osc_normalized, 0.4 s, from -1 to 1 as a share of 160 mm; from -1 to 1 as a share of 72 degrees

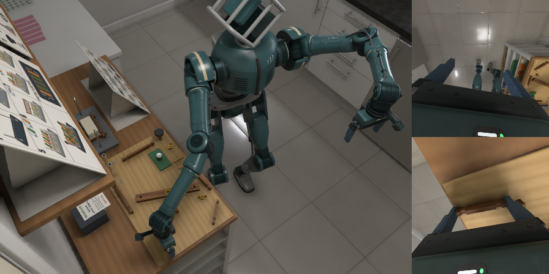R 525 -541 27, 0 0 -100, -98 -17 0, 104. L 540 209 391, 0 0 -100, 0 -100 0, 110. Base. Camera 1032 -583 1403, -54 22 -81, 37 93 1

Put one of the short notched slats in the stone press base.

[-0.001, -0.001, 0.119, 0.000, 0.000, 0.000, -0.70, 0.000, 0.000, 0.000, 0.000, 0.000, 0.000, -1.00, 0.000, 0.000, 0.000]
